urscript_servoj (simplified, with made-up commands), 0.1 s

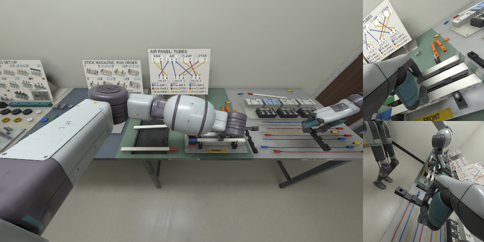R joints 91 86 -77 85 127 -83 -94, 546 -614 973, -1 0 -100, 4 100 0, 4, tips 25 40 133, 27 73 134, 9 56 79. L joints 100 8 -100 106 38 -93 107, 602 -205 877, 0 -2 -100, -100 -9 0, 5, tips 24 -38 133, 27 -72 134, 9 -56 78. Torso joints 477. Base. Head 0 48. Camera 196 0 1438, 67 0 -74, 0 -100 0
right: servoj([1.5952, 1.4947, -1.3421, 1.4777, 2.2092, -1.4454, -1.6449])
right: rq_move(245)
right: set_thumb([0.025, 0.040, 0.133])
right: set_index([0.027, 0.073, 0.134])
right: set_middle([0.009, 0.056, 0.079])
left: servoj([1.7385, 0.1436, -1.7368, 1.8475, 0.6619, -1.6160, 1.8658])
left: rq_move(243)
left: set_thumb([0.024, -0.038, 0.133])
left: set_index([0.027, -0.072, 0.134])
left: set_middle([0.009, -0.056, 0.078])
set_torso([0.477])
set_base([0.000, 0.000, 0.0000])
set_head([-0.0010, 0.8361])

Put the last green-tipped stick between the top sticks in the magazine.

right: servoj([1.5955, 1.4936, -1.3418, 1.4761, 2.2090, -1.4466, -1.6447])
right: rq_move(255)
right: set_thumb([0.025, 0.045, 0.131])
right: set_index([0.028, 0.068, 0.131])
right: set_middle([0.009, 0.055, 0.080])
left: servoj([1.7365, 0.1430, -1.7388, 1.8440, 0.6626, -1.6142, 1.8643])
left: rq_move(228)
left: set_thumb([0.024, -0.032, 0.133])
left: set_index([0.026, -0.079, 0.134])
left: set_middle([0.009, -0.056, 0.079])
set_base([0.000, 0.000, 0.0002])
set_head([-0.0004, 0.8348])
